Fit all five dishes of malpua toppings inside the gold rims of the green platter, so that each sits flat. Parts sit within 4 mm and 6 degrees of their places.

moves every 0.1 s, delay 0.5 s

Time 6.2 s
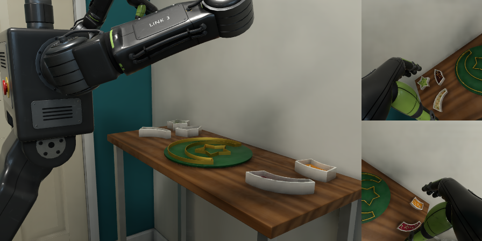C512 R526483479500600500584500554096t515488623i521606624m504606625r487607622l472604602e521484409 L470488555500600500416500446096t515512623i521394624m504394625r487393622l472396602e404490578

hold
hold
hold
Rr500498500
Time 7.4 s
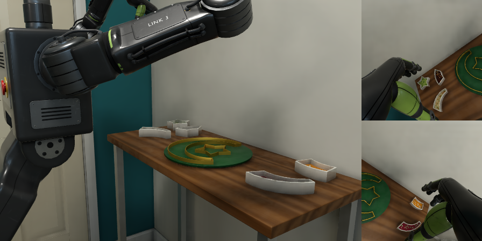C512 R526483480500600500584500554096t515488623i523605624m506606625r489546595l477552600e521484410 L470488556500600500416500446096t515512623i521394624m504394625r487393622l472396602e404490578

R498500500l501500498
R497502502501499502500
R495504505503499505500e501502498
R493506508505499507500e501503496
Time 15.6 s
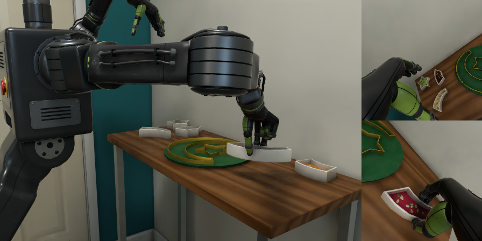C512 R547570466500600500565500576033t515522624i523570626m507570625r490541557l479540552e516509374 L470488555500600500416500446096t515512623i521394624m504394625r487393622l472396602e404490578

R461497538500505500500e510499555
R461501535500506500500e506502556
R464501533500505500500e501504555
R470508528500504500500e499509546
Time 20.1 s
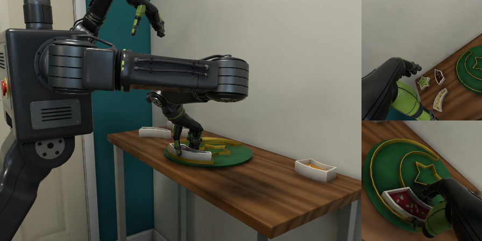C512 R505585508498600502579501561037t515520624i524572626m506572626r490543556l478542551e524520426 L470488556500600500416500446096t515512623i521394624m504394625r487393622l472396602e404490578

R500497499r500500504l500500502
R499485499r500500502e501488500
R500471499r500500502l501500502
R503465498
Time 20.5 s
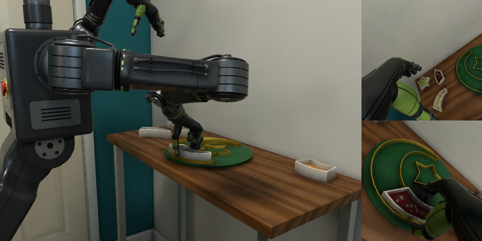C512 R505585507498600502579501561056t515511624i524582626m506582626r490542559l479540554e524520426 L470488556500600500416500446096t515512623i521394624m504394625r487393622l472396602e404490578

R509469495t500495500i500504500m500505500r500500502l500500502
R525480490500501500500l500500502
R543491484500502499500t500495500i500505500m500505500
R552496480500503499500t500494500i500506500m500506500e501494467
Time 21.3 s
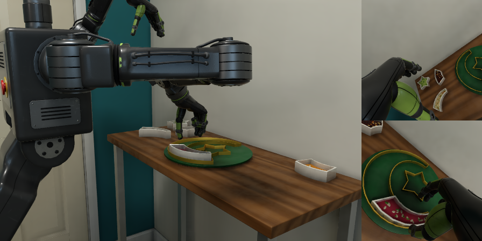C512 R512570505498600502580501560063t515508624i524585626m506586626r490541566l478539559e526511417 L470488556500600500416500446096t515512623i521394624m504394625r487393622l472396602e404490578

R553500481500504499500e498499486
R553500480500504499500
R553498481500503499500
R553498481500503499500
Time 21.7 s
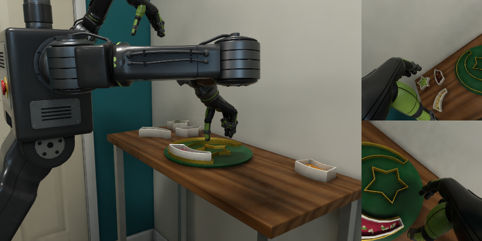C512 R539569496499600501583500556081t515499624i524594626m506594626r490541566l478539560e526510404 L470488555500600500416500446096t515512623i521394624m504394625r487393622l472396602e404490578

R553499481500503499500
R551500481500503499500
R549500482500503498500e503503512
R543503485500503498500e502503514
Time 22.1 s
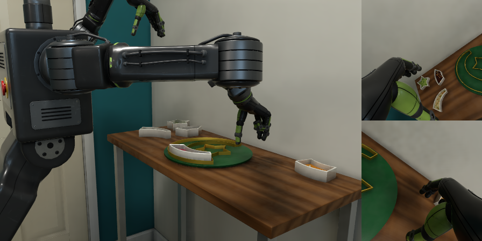C512 R560570489500600501585500553083t515498624i524595626m506595626r490541566l478539560e525510399 L470488556500600500416500446096t515512623i521394624m504394625r487393622l472396602e404490578

R535507488e502506516
R524512491
R514513495
R505509498
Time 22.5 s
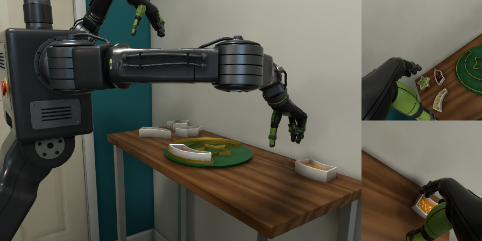C512 R583570481500600501587500549083t515498624i524595626m506596626r490541566l478539560e525512401 L470488555500600500416500446096t515512623i521394624m504394625r487393622l472396602e404490578

R500502499
hold
hold
hold
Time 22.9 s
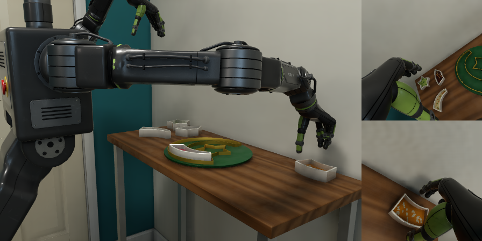C512 R598574476501600500588499547083t515498624i524595626m506596626r490541566l478539560e526515406 L471488555500600500416500446096t515512623i521394624m504394625r487393622l472396602e404490578

hold
R499499500
hold
R498499500
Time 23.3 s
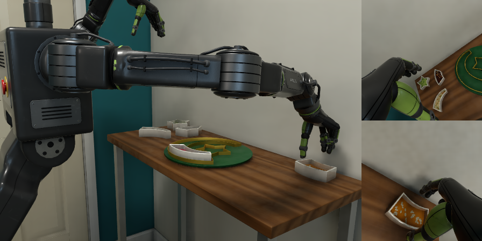C512 R598575476502600500588498547083t515498624i524595626m506596626r490541566l478539560e526516407 L470488555500600500416500446096t515512623i521394624m504394625r487393622l472396602e404490578

hold
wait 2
R499511499499501500500
R499523499499501501500
R498526499
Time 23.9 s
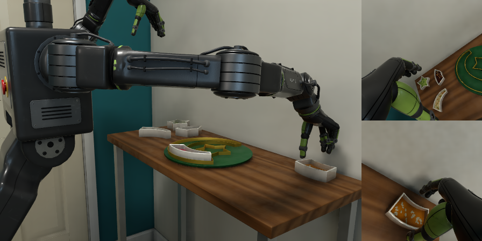C512 R598575476502600500588498547083t515498624i524595626m506596626r490541566l478539560e526516407 L470488555500600500416500446096t515512623i521394624m504394625r487393622l472396602e404490578

R499520500t500506500i500496500m500495500
R499512500t500512500i500490500m500489500
R499505499m500489500
Rt500511500i500490500m500488500
Rt500510500i500490500m500490500
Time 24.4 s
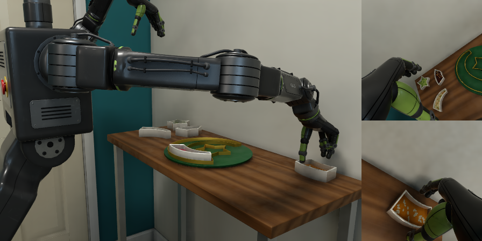C512 R598582476501600499589500546083t515498624i524595626m506596626r490541566l478539560e526520408 L470488555500600500416500446096t515512623i521394624m504394625r487393622l472396602e404490578

Rt500501500i500501499m500499499
Rt501510499i499499499m500496498r500500498l501500499
Rt501523497i499493499m500491497r500500497l501500497
Rt502530494i499487499m500486497
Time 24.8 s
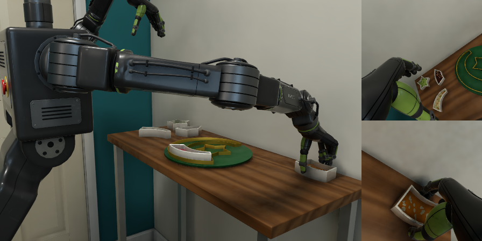C512 R598587476501600499588500547063t515508625i524586626m506585626r490541566l478539560e525522409 L470488555500600500416500446096t515512623i521394624m504394625r487393622l472396602e404490578

Rr500500497
Rt502531493i499483498m499481496r500500497l501500498
R498496500i499482498l501500498
R498484500r500500497l500500498
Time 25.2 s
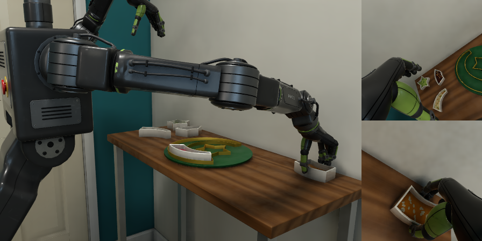C512 R598587476501600499589500547056t515512624i524583625m506582625r490541565l479539559e525522409 L470488555500600500416500446096t515512623i521394624m504394625r487393622l472396602e404490578

R497470501i499484498l500500498
R490459505500501500500e501479494
R479457511500502500500r500501497l500501498e501476494
R466469519500506500500e500482498
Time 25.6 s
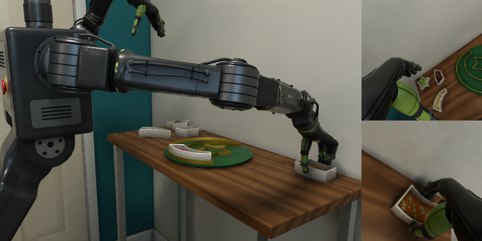C512 R598587476501600499589500547053t515514624i524582625m506582625r490540562l479539556e525521409 L470488555500600500416500446096t515512623i521394624m504394625r487393622l472396602e404490578

R455485527500510500500e500488504
R449496530500511501500t501531493i499485498m500483496r500501498l500501499e501494512
R449497530500512501500e501493519
R449499529499512500500
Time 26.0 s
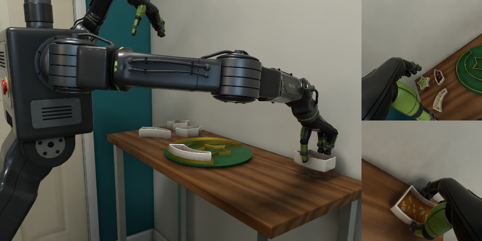C512 R596575477501600500589499546053t515513625i524582625m506581625r490540559l479539554e526513406 L471488555500600500416500446096t515512623i521394624m504394625r487393622l472396602e404490578

R449498530500512500500t501530493r499501499l500501499
R449499530500512501500
R449499529500512501500e497499538
R449499529499513501500e494499542
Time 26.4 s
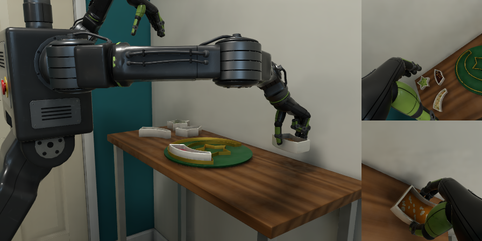C512 R577569488501600500595499532053t515513625i524582625m506581625r490542557l478541552e526509409 L470488555500600500416500446096t515512623i521394624m504394625r487393622l472396602e404490578

R450498529499513500500e491500545
R449499529500512500500e488503546
R450498529500512500500e484501547
R450499528500512501500e480504549
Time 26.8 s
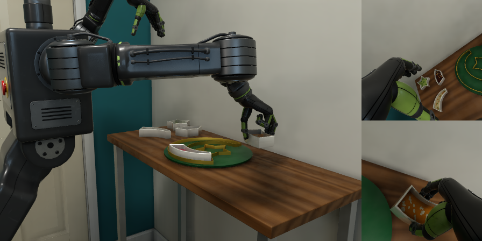C512 R555569501501600500599499515053t515513625i524582625m506581625r490543556l478542551e525509422 L470488555500600500416500446096t515512623i521394624m504394625r487393622l472396602e404490578

R450498528500512501500e476507549
R452498528500512500500e473505545
R454500526500511500500
R459500523500508500500
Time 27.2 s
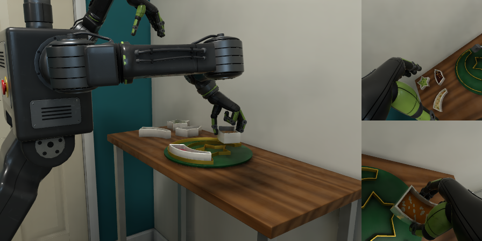C512 R533569514501600500600499496053t515513625i524581625m506581625r490543556l478542551e520509442 L470488556500600500416500446096t515512623i521394624m504394625r487393622l472396602e404490578

R465502519500504501500
R475506513500502501500
R483509508
R492506503
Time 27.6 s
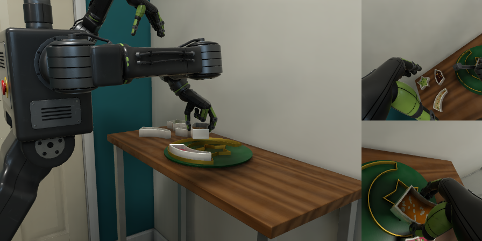C512 R509569528501600500597499475053t515513625i524581625m506581625r490543556l478542551e508511462 L470488556500600500416500446096t515512623i521394624m504394625r487393622l472396602e404490578

R497501500
hold
hold
hold
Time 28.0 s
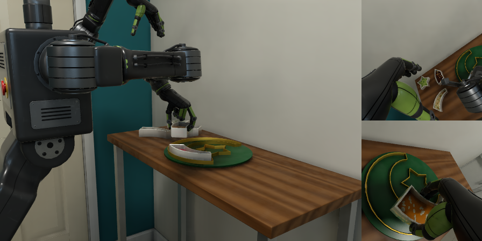C512 R498571535500600499596500471053t515513625i524581625m506581625r490543556l478542551e500515471 L470488556500600500416500446096t515512623i521394624m504394625r487393622l472396602e405490578

hold
R501498498
hold
Rt503530494m499484497
hold
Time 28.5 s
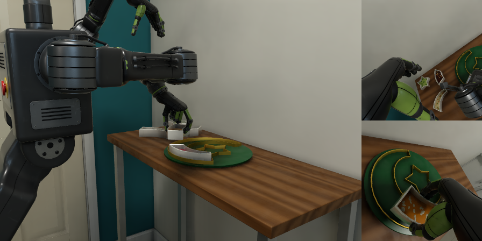C512 R496573535500600500596500471053t515513625i524581625m506581625r490543556l478542551e499515471 L470488556500600500416500446096t515512623i521394624m504394625r487393622l472396602e405490578

hold
R500500498t502529493i499486498
R501502498501501500500
R501503499502501500500t502529494
R501504499502500500500
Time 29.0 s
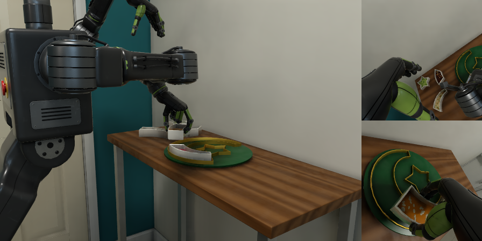C512 R497573535500600500596500471053t515513625i524581625m506581626r490543556l478542551e499515471 L470488556500600500416500446096t515512623i521394624m504394625r487393622l472396602e405490578

R501504499502500500500
R501503499
R500503499
R500504499
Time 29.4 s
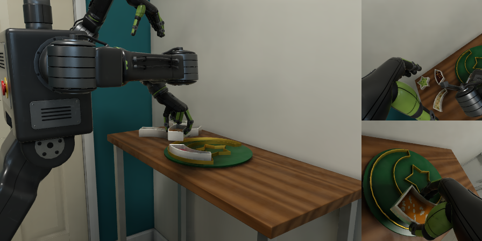C512 R497574535500600501596500471053t515513624i524581625m506581626r490543556l478542551e500516471 L470488556500600500416500446096t515512623i521394624m504394625r487393622l472396602e405490578

R499504498
R499503498t501528494i499487499m500485497
R500503499
R500503499
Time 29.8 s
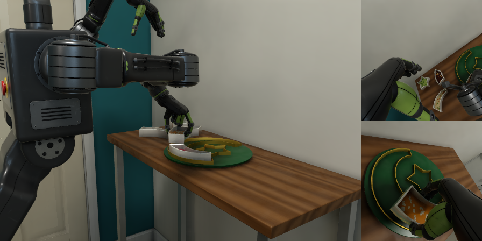C512 R498576536500600503596501471053t515513624i524581625m506581626r490543556l478542551e500518470 L470488556500600500416500446096t515512623i521394624m504394625r487393622l472396602e405490578

R499503498
R499503498e498509501
R500504498e498510501
R500504499
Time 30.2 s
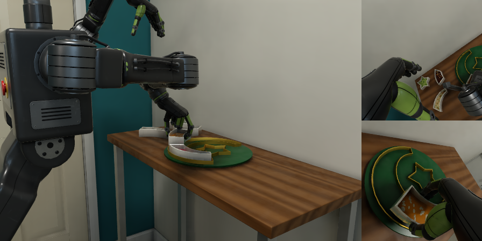C512 R498578536500600503596501471053t515513624i524582625m506581626r490543556l478542551e500519470 L470488556500600500416500446096t515512623i521394624m504394625r487393622l472396602e405490578

R500503499
R499503499
R500504498
R500504498
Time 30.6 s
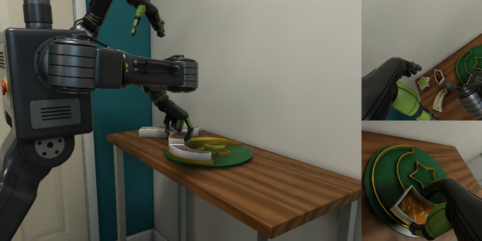C512 R498581535500600502596501470053t515513624i524582626m506581626r490543556l478542551e500522470 L470488556500600500416500446096t515512623i521394624m504394625r487393622l472396602e405490578

R500503498
R499503499
R499502499
R499501498
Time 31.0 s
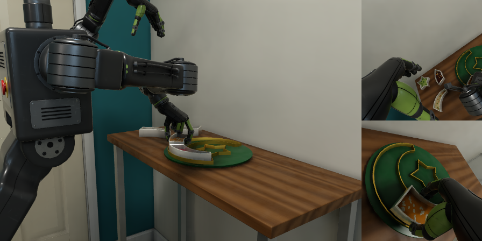C512 R498583536500600503596501471053t515513624i524582626m506581626r490543556l478542551e499523470 L470488556500600500416500446096t515512623i521394624m504394625r487393622l472396602e405490578

hold
hold
R500499499t501525495i500488498m499486497
Rt500512499i500495500m500494499
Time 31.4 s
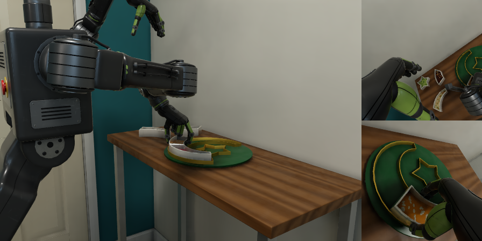C512 R498585536500600503596501471053t515513624i524582626m506581626r490543556l478542551e499524470 L470488556500600500416500446096t515512623i521394624m504394625r487393622l472396602e405490578

Rt500499500i500501500m500501500
Rt500498500i500503500m500503500
Rt500496500i500505500m500504500
Rt500487500i500513500m500512500r500498502l500499501
R500498498i500510500m500510500r500498506l501498505
Rt500492500i500505500m500507500r500499505l500499503
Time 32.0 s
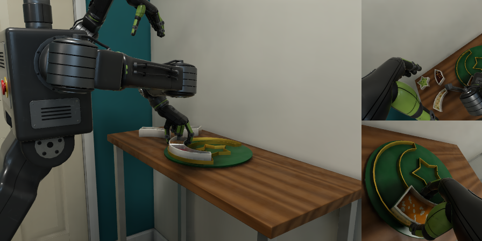C512 R498585536500600502596500471054t515512624i524582625m506582626r490543556l478542551e499524470 L470488556500600500416500446096t515512623i521394624m504394625r487393622l472396602e405490578

R500496498t500499500r500500503l501498506
R500484499m500499500r500500505
R500471499
R500464498r500500504
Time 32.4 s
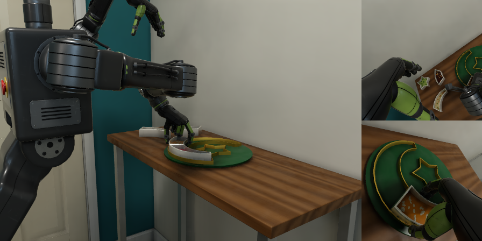C512 R498585536500600503596501471072t515504625i524591626m507590626r490541557l478541551e499524470 L470488556500600500416500446096t515512623i521394624m504394625r487393622l472396602e405490578

R501464494l500500502
R507466480500497500500e517479485
R513470464500494500500e528473470 Le500501500
R518479452500490500500l501500500e533464457
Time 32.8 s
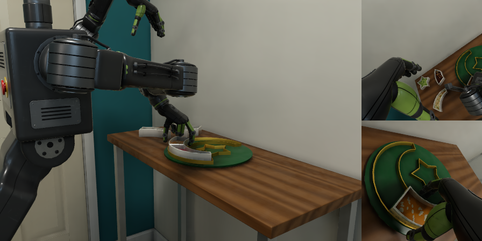C512 R498578536500600503596501470078t515500625i524593626m507593626r490540564l478539558e500521470 L470488556500600500416500446096t515512623i521394624m504394625r487393622l472396602e405490578

R520487446499488500500e530457450
R521491443499487500500e526460443
R520492443499486500500e521468439
R520492444499486500500e517480436
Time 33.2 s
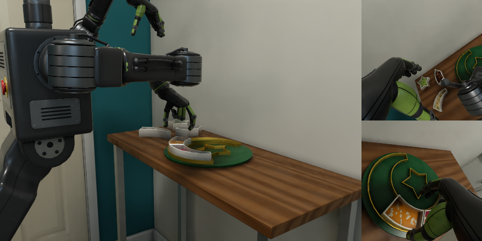C512 R500566530500600503596501473078t515500625i524593626m507593626r490541566l478539560e508512463 L470488556500600500416500446096t515512623i521394624m504394625r487393622l472396602e405490578

R520492444499487501500e513490432
R521492444499487501500e508496427
R521491444499487500500e502505423
R520491444499487499500
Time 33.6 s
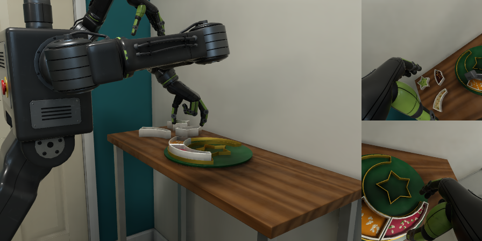C512 R509560508500600503600500491078t515500625i524593626m507593626r490541566l479539560e519495439 L470488556500600500416500446096t515512623i521394624m504394625r487393622l472396602e404490578

R520492445500487499500
R520492446500487500500
R519492448499488500500
R517493454499490499500
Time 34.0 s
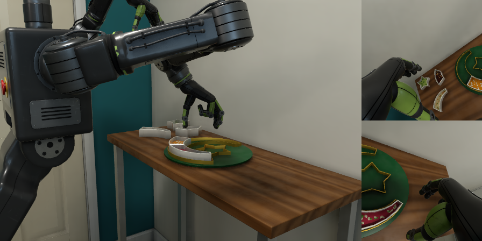C512 R519557481499600501599501514078t515500625i524593626m507593626r490541566l479539560e524493406 L470488556500600500416500446096t515512623i521394624m504394625r487393622l472396602e404490578

R515493461500493499500
R511495469
R508496477
R504497488499500500500
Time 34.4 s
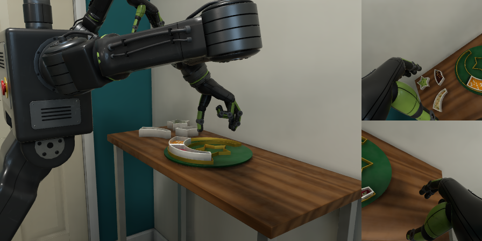C512 R528554457499600501594500533078t515500625i524593626m507593626r490541566l479539560e514500372 L470488555500600500416500446096t515512623i521394624m504394625r487393622l472396602e404490578

hold
R499499500
hold
hold
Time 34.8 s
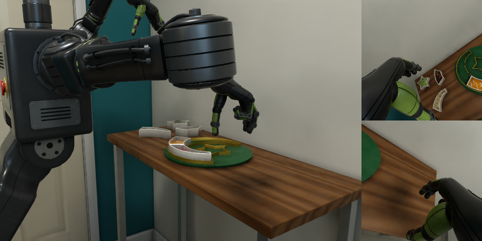C512 R534552444500600501592500539078t515500625i524593626m507593626r490541566l479539560e503507356 L470488555500600500416500446096t515512623i521394624m504394625r487393622l472396602e404490578

hold
hold
R498499501
hold
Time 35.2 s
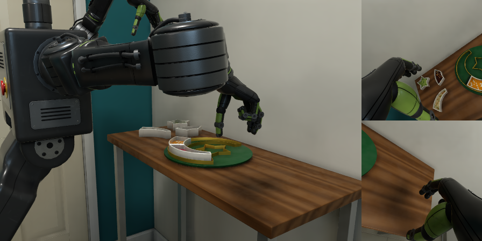C512 R535552442500600500592500539078t515500625i524593626m507593626r490541566l479539560e502507356 L470488555500600500416500446096t515512623i521394624m504394625r487393622l472396602e404490578

hold
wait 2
Li501500500r500508501l500501501
Li502500500m501500500r500538496l502520507
Lm502500500r502563471l505552499
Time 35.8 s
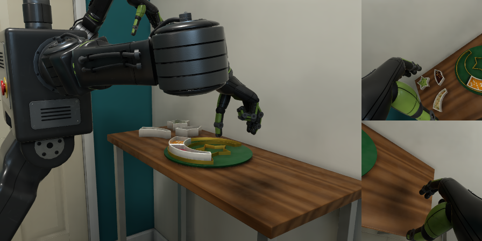C512 R534552443500600500592500539078t515500625i524593626m507593626r490541566l479539560e503507356 L470488555500600500416500446096t515512623i521394624m504394625r487393622l472396602e404490578

Li502500500r502555450l507563472
Lr502529451l505543452
Lr501506471
Ll500500481
Lr501499497
L499500501r500500498l501500498
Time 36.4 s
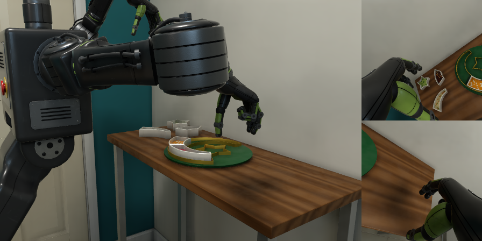C512 R534552443500600500592500539078t515500625i524593626m507593626r490541566l479539560e503507356 L470488555500600500416500446096t515512623i523395624m506394625r489459585l478456591e404490578

L502506504499498500500
L507516511498494499500
L512527519497491499500
L516539526496488499500
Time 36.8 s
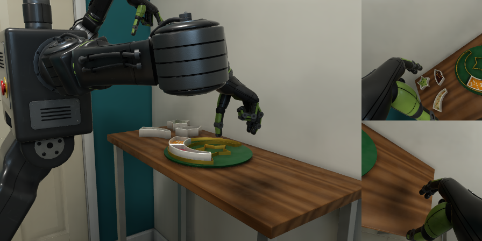C512 R534552443500600500592500539078t515500625i524593626m507593626r490541566l479539560e503507356 L470488555500600500416500446096t515512623i524395624m506394625r490460567l478461561e404490578

L517551531496484499500
L515562535497482499500
L510570536499483500500
L504575535500483500500
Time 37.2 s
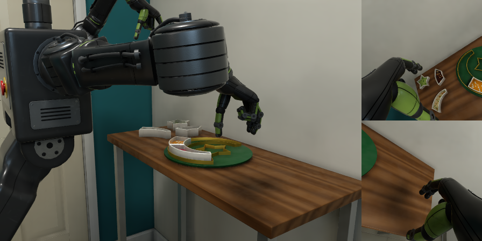C512 R534552443500600500592500539078t515500625i524593626m507593626r490541566l479539560e503507356 L474495560501600497421499439096t515512623i524395624m506394625r490460566l479461560e404494579

L498577533501484500500
L491576529502486501500
L486571523503488502500
L484563518504491502500e482527498
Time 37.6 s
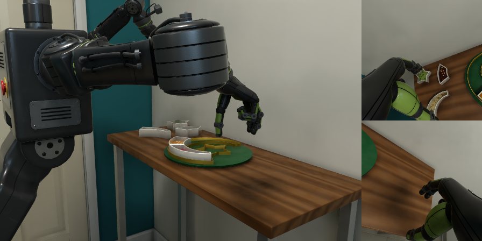C512 R534552443500600500592500539078t515500625i524593626m507593626r490541566l479539560e503507356 L481521575502600493438496422096t515512623i524395624m506394625r490460566l479461560e400508582

L484551513504493501500e485523497
L485539508503495501500
L489525504
L494512501
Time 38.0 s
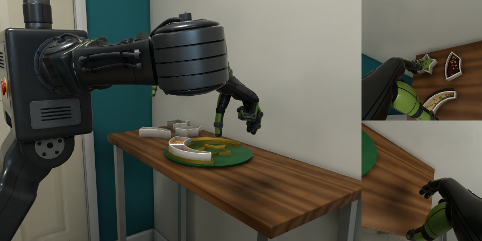C512 R534552443500600500592500539078t515500625i524593626m507593626r490541566l479539560e502507356 L478554587502600496456497410096t515512623i524395624m506394625r490460566l479461560e392522582

hold
L499499500
hold
L499499500500499500500
